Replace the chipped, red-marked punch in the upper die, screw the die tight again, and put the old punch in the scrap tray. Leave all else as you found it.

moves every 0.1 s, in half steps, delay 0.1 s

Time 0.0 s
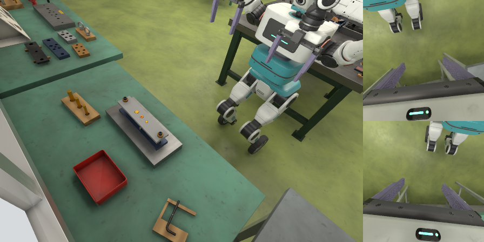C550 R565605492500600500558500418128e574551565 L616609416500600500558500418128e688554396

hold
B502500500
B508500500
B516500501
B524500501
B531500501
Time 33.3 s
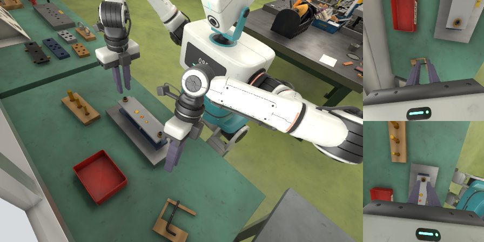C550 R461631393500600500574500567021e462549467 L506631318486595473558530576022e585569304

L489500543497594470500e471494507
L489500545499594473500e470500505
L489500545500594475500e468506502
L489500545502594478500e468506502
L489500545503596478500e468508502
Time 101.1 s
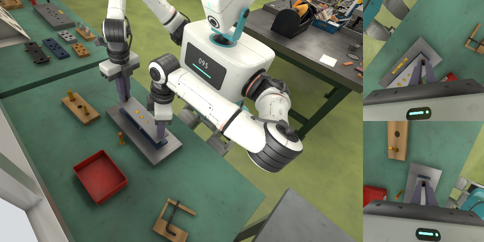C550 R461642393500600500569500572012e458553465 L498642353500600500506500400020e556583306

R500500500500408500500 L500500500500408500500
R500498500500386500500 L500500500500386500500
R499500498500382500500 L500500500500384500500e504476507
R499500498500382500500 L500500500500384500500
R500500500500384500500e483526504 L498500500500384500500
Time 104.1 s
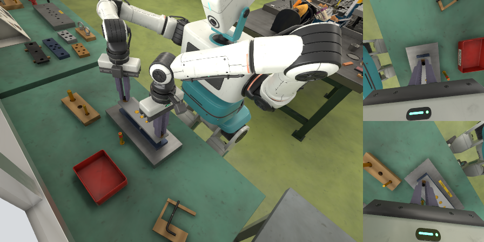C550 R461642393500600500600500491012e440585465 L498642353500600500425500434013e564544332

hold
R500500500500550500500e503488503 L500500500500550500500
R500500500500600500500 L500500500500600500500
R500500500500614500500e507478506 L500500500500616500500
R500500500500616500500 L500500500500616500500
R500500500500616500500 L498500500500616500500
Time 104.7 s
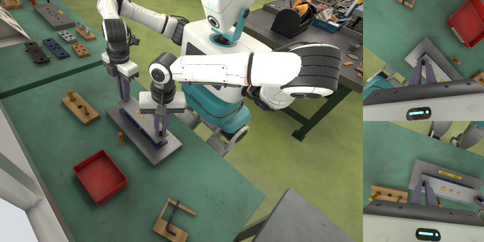C550 R461642393500600500570500428012e441582466 L498642353500600500400500499013e563550325

R500500500500616500500e506480501 L498500500500616500500e495532470
R500500500500618500500 L498500500500616500500
R500500500500618500500 L498500500500616500500
R500500500500616500500e510478502 L498500500500616500500
R500500500500616500500 L498500500502616500500e495530480
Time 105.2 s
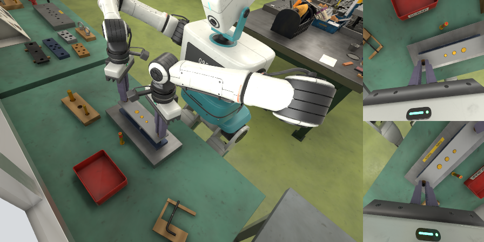C550 R461642393500600500466500406012e443577466 L498642353500600500455500589013e562559316

R500500500500616500500 L498500500502616500500
R500500500500616500500 L498500500500618500500
R500500500500618500500e512476501 L498500501500618500500
R500500500500618500500 L498500501500616500500e495524488
R500500500500616500500 L498500501502616500500
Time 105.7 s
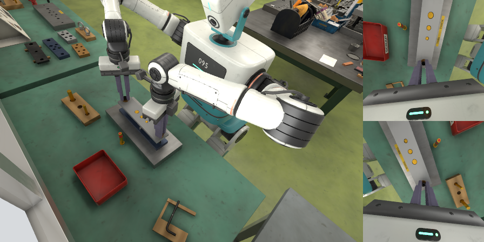C550 R461642393500600500401500490012e446570467 L498642353500600500561500579013e560568311

R500500500500616500500 L498500501502616500500
R500500500500616500500e515474500 L498500501500616500500e494522490
R500500500500616500500 L498500501500618500500
R500500500500616500500 L500500502500618500500
R500500500500618500500e521470497 L500500502500616500500e496522493
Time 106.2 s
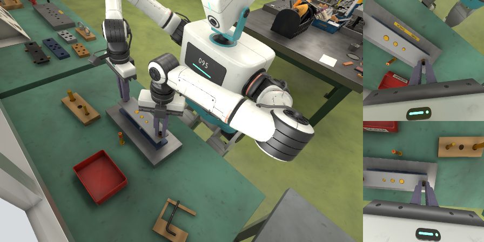C550 R461642393500600500447500585012e450564467 L498642352500600500598500480013e558575308

R500500500500618500500 L500500502500616500500
R500500500500616500500 L500500502500618500500
R500500500500616500500 L500500502500618498500e495518495
R500500500500610500510 L500500500500610498510
R498500500500574500500 L500500500500572500500
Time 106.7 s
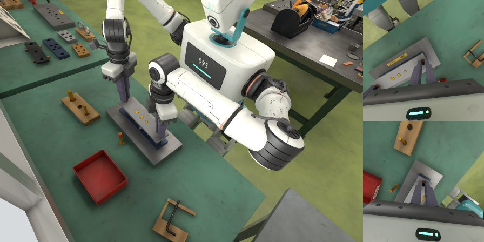C550 R461642393500600500553500585012e455556466 L498642353500600500525500403013e556582306

R498500500500526500500
R500500500500462500500e496506499 L500500500500462500500
R500500500500408500500 L500500500500408500500
R500500500500386500500 L500500500500386500500e507476506
R500500500500384500500 L500500502500384500500
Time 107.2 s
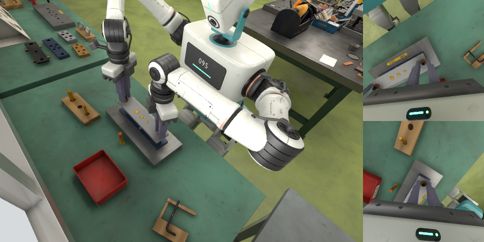C550 R461642393500600500532500595022e456556466 L498642353500600500547500412023e556582306

R500500500500384502500 L502500500500384500500
R500500500500382500500e481526503 L500500500502384500500e507476506
R500500500500382500500 L500500500502382500500
R500500500500384500500 L500500500500382500500
R500500500500384500500e485524500 L500500500500384500500e506474510
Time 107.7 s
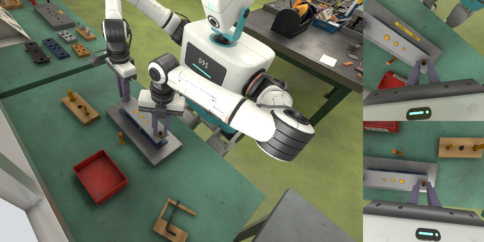C550 R461642393500600500429500570022e449564467 L498642353500600500600500504023e558575308

R498500500500384500500 L500500500500384500500
R500500500500384500500 L500500500500384500500
R500502500500384500500e490522499 L500500500500384500500e509470515
R500500500500382500500 L500498500500384500500
R500500500500382500500 L500498500500384500500
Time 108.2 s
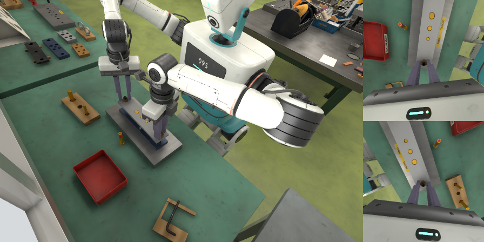C550 R461642393500600500406500467022e446571467 L498642353500600500541500591023e560568311

R500500500500384500500e490520498 L500500500500382500500
R500500502500384500500 L500500500500382502500
R502500500500384500500 L500500502500384502500e509464523
R500500500500384500500 L500500502500384500500
R500500500500382500500e495516495 L500498500500384500500
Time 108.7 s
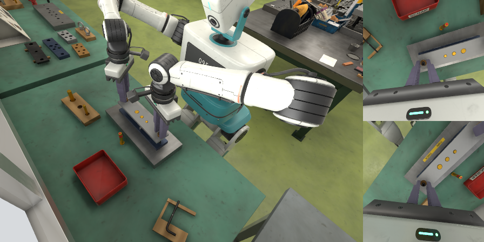C550 R461642393500600500489500401022e443577467 L498642353500600500435500576023e562559316

R500500500502382500500 L500500500500384500500
R500500500502384500500 L500500500500384500500
R500500500500384500500e495514497 L500500500500384500500e505462538
R500500500500384500500 L500500500500384500500
R500500500500390500478 L500498500500390500478
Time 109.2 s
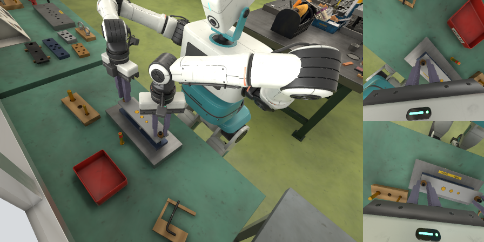C550 R461642393500600500585500447022e441582465 L498642353500600500403500475023e563550325

R500500498500426500500 L500500500500426500500
R500500500500466500500 L500500500500466500500
R500500500500488500500
R500500500 L500500500500498500500
hold
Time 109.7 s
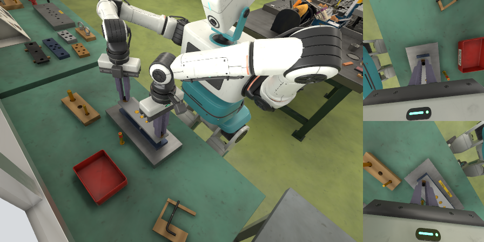C550 R461642393500600500600500491012e440585465 L498642353500600500425500434012e564545331

hold
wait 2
R500500500500550500500e503488503 L500500500500550500500
R500500500500600500500 L500500500500600500500
R500500500500616500500e507478506 L500500500500616500500
R500500500500616500500 L500500500500616500500
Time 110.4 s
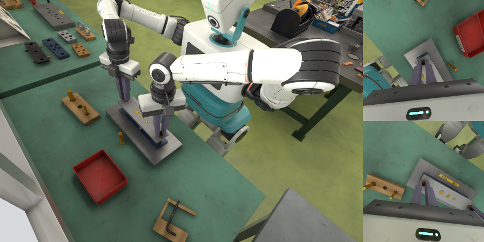C550 R461642393500600500584500445012e441583465 L498642353500600500403500477012e563548326

R500500500500616500500 L498500500500616500500e496534468
R500500500500616500500 L498500500500616500500
R500500500500616500500e508478502 L498500500500616500500
R500500500500618500500 L498500500500616500500
R500500500500618500500 L498500500500616500500
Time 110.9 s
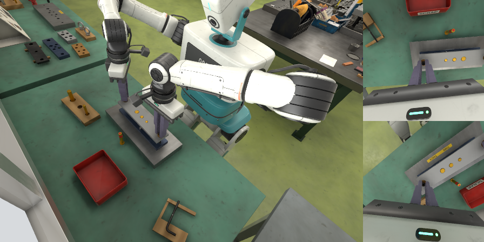C550 R461642393500600500488500401012e443578466 L498642353500600500436500577012e562558317

R500500500500616500500e508480502 L498500500502616500500e494528482
R500500500500616500500 L498500500502616500500
R500500500500616500500 L498500500500618500500
R500500500500616500500e512474501 L498500501500618500500
R500500500500618500500 L498500501502616500500
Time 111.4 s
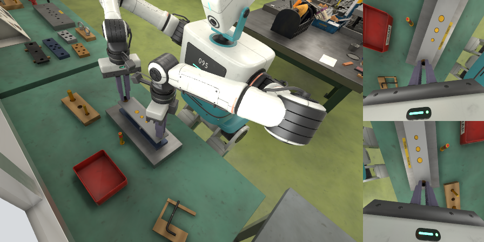C550 R461642393500600500405500467012e445573467 L498642353501600500542500591012e560567312

R500500500500618500500 L498500501502616500500e495524488
R500500500500616500500 L498500501500616500500
R500500500500616500500e516474500 L498500501500616500500
R500500500500616500500 L500500502502618500500
R498500500500616500500 L500500502502618500500e496522493
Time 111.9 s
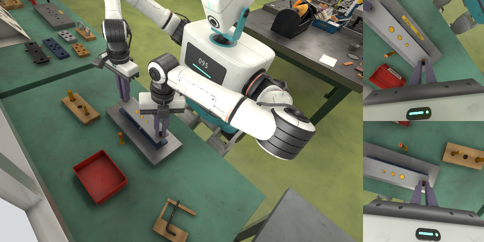C550 R461642393500600500430500571012e449566467 L498642352500600499600500503012e558574309

R498500500500618500500 L500500502500616500500
R498500500500618502500e522468495 L500500502500616500500
R498500500500616502500 L500500502500618500500
R498500500500616500500 L500500502500618500500e495516497
R498500500500610500510 L500500500500610500510
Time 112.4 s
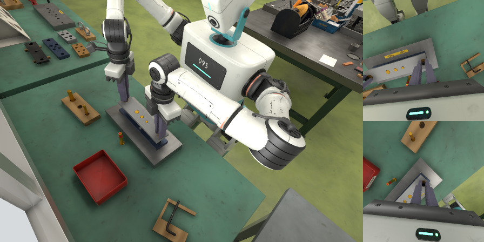C550 R461642393500600500533500594012e454558467 L498642353500600500546500411012e557581306

R498500500502574500500 L500500500500574500500
R498500500501526502500 L500500500500526498500
R498500500500462502500e496504501 L500500500500462498500
R501500502500408500500 L500500500500408500500
R502500500500386500500 L500500500500386500500
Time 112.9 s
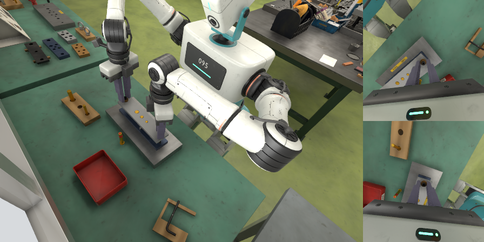C550 R461642393500600500552500585022e457554466 L498642353500600500526500403022e556583306

R500500500500382500500 L500500500500382500500e507476506
R500500500500382500500 L500500500500382500500
R500500500500384500500e483526502 L501500502500384500500
R500500500500384500500 L500500500500384500500
R500500500500384500500 L500498500500384500500e508472510
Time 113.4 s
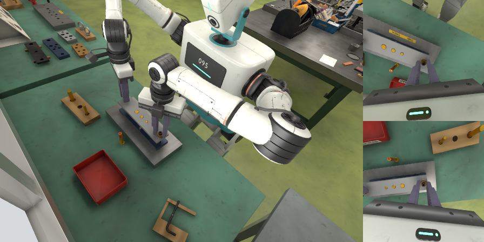C550 R461642393500600500446500584022e450563467 L498642353500600500598500481022e558577308

R500500500500384500500 L500498500500384500500
R500500500500382500500e488522499 L500500500500382500500
R500500500500382500500 L500500500500382500500
R500500500500384500500 L500500500500384500500e507470512
R500500500500384500500 L500500500500384502500
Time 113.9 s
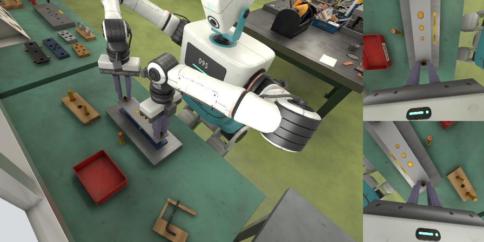C550 R461642393500600500401500488022e446570467 L498642353501600500559500580022e559570310

R500500500500384500500 L500500500500384502500
R500500500500384500500e492518498 L500500500500384500500e508470517
R500500500500384500500 L500500500500384500500
R500500500500382500500 L500498502500384500500
R500500500500382500500e493520494 L500498502500384500500
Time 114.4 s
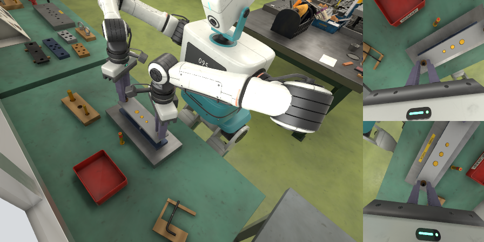C550 R461642393500600500467500406022e443576467 L498642353500600500454500589022e561562315

R500500500500384500500 L500500500500382500500e508464527
R500500500500384500500 L500500500500382500500
R500500500500384500500e495516495 L500500500500384500500
R500500500502384500500 L500500500500384500500
R500500500500382502500 L500498500500384500500
